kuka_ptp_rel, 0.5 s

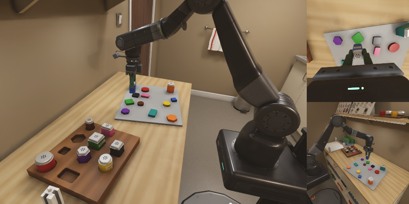R joints 17 50 63 0 67 -22, 623 -245 126, -1 -1 -100, 9 -100 1, 29. Torso joints 499. Camera 384 537 497, 13 -86 -50, -98 -20 8

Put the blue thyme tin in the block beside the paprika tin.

PTP_REL {A1 -11.48, A2 -0.94, A3 0.52, A4 0.02, A5 0.35, A6 15.46}
GRIP(18.0)
